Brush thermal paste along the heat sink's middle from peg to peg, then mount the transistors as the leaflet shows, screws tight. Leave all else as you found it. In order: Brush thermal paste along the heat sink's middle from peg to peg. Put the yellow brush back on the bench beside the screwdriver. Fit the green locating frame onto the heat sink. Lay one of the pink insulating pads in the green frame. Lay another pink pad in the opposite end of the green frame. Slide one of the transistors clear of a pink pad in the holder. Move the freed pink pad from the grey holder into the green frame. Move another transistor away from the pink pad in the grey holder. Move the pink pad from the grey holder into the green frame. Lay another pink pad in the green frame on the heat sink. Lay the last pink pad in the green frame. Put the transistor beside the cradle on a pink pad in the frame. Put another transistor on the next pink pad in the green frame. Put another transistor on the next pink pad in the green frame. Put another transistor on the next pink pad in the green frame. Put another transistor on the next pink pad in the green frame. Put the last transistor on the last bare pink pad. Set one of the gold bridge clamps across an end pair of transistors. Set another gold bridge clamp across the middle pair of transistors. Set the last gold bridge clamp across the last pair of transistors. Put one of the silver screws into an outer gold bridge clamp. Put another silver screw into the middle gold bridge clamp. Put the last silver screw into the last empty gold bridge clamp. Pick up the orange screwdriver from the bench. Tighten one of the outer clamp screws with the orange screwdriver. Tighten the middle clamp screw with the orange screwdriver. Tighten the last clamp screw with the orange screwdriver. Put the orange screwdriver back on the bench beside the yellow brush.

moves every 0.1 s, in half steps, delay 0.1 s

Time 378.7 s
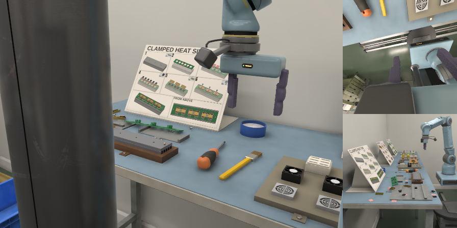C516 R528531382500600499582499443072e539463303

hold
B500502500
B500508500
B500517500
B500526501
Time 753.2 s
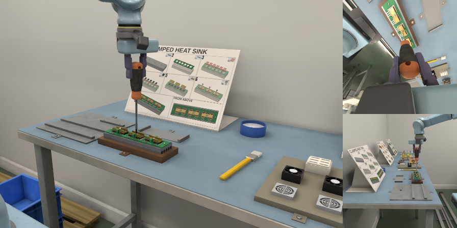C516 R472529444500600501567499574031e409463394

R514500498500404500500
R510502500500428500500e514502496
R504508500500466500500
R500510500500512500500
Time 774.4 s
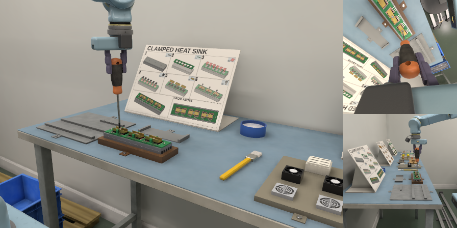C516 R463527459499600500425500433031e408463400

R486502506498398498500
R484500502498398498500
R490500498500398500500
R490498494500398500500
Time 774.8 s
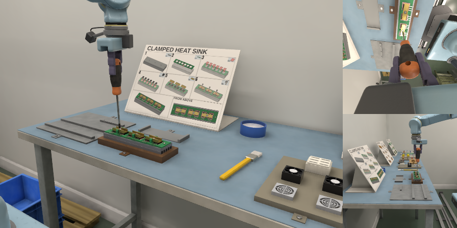C516 R460528459500600500494500400031e407463398

R490500494500400500500
R486500494498400498500
R490500492498402498500
R496500490500404500500
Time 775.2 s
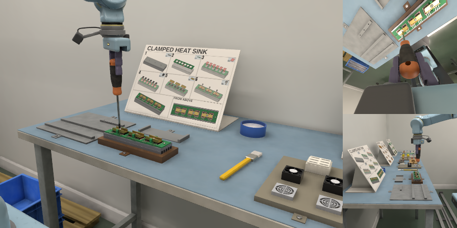C516 R458528458500600499563499423031e406462396

R498500488500402500500
R496500486500404498500
R498500488500406498500
R504500488500406500500
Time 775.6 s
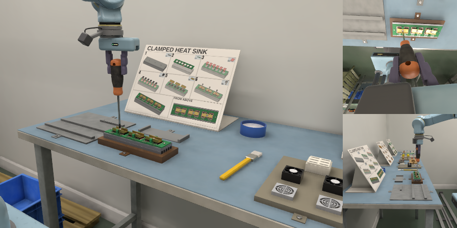C516 R458528455501600500599499485031e404462394

R506500488500406500500
R504498490500406498500
R508500492500404498500
R510500492500404498500
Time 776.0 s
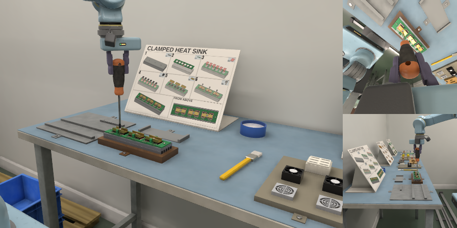C516 R459528453500600500584500554031e404462393

R512500494500406500500
R508498496500406498500
R510500498500406498500
R514500500500406500500
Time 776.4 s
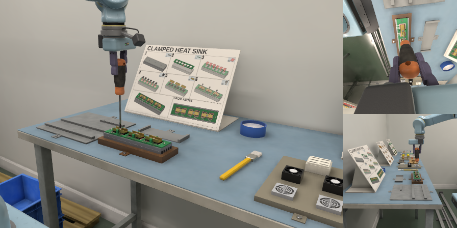C516 R461528452501600501529499596031e405462393

R510504504498426500500
R504508502500464500500
R498508498500512500500
R494508498500560502500
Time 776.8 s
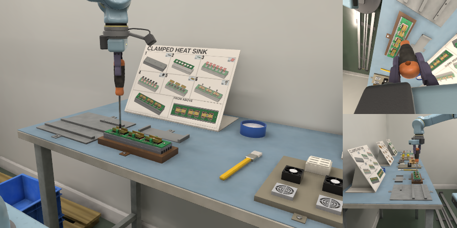C516 R462528452500600501501499600031e406462394

R484508498500588500500
R484506500500594500500
R488506506498596502500
R490506510498598504500
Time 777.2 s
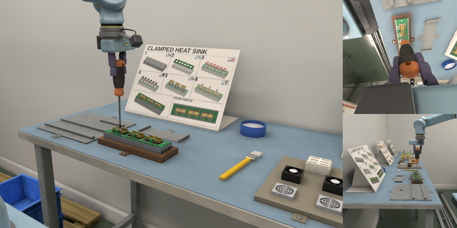C516 R460528453501600501564499577031e404462393

R490506508500596502500
R492506508502596502500
R494506512500596502500
R494506514500596502500
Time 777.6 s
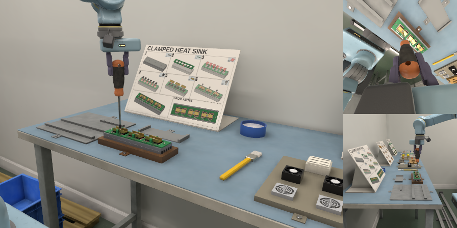C516 R458529455501600500599499516031e404462394

R498506510502596502500
R500506512502596502500
R502506514500596502500
R506506514500600502500
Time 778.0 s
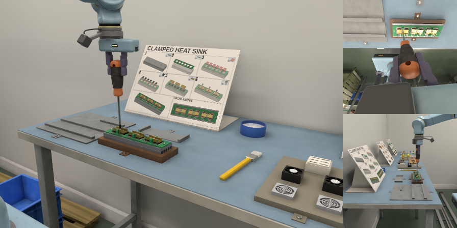C516 R458529457501600500585499448031e405462396

R508506510502600502500
R510506508502600502500
R512508506502602502500
R514508508500602502500
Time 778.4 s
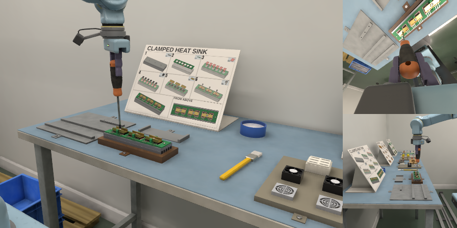C516 R460529459500600500527500404031e407463398

R516508504500604502500
R514508502500604500500
R514508498500604500500
R512508496500604500500
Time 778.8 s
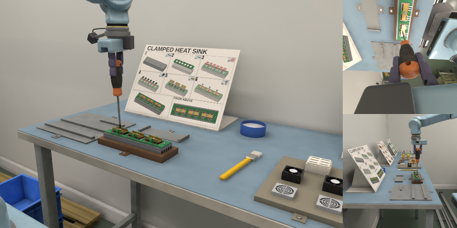C516 R462529459500600500452499412031e408463400

R512508492500604500500
R510508490500606500500
R512508488500606502500
R504508486500604500500
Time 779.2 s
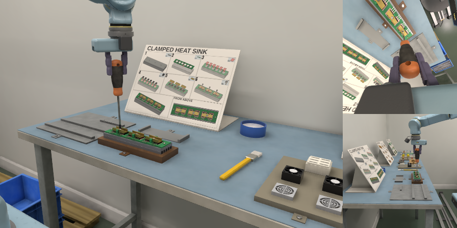C516 R465529458499600500404499471031e408463400

R502508488498598500500
R500508492498562500500
hold
hold
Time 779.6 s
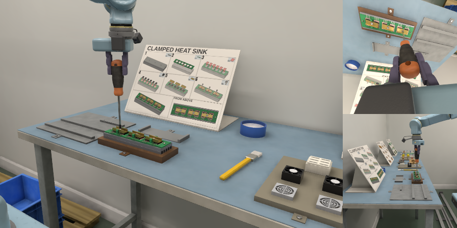C516 R465529456500600501401500516031e407463399

R500508500498502500500
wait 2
R500498502498502500500
R498492504498496500500
R498492506500460500500
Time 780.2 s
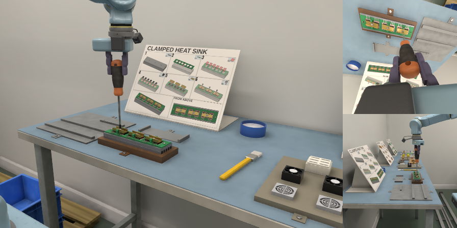C516 R465528456500600500401500517031e407463400

R498496510500418500500
R498500510500400500500
R494502508500398500500
R488502506500400498500
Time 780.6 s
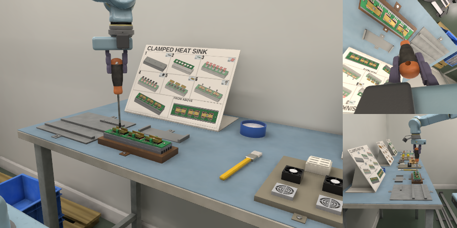C516 R464528458499600500409500458031e408463400

R486500508498398498500
R488500506498398500500
R488500502500398500500
R488500498500396500500
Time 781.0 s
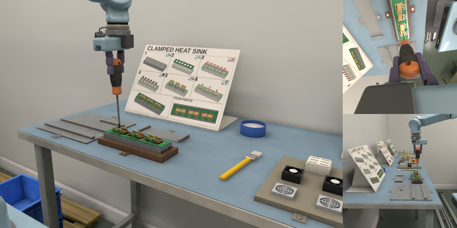C516 R462528459500600499465499406031e407463399

R486500494500400498500
R488502494500402498500
R490500494498402500500
R494500492498402500500
